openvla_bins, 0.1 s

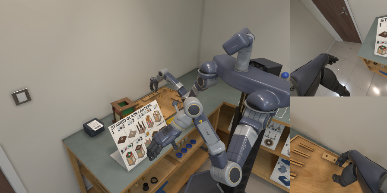R 83 -57 1743, 4 87 49, -58 -38 72, 31, tips 15 23 124, 24 70 125, 6 70 125, -10 40 66, -21 39 60. L 75 231 801, 5 87 49, 96 -17 20, 96, tips 15 12 123, 21 -106 124, 4 -106 125, -13 -107 122, -28 -104 102. Base. Camera 963, -4 -87 -49

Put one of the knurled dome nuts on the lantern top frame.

138 128 147 128 144 137 82 128 128 128 128 128 128 128 128 128 128 128 128 128 128 128 128 128 128 128 128 128 255 128 128 128 128 128 128 128 128 128 128 128 128 128 128 128 128 128 128
